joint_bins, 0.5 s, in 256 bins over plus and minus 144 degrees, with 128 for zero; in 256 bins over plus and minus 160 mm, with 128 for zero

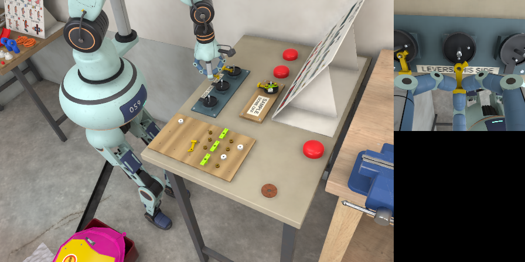R joints -27 20 130 -7 25 154, 313 166 51, -1 0 -100, -51 -86 1, 10, tips 0 -13 132, 11 6 132, -12 7 132. Torso joints 287. Base. Camera 819 -603 744, -44 54 -72, 86 49 -16

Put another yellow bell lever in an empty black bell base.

128 129 128 128 127 129 0 128 128 128 127 129 128 128 128 128 128 128 128 128
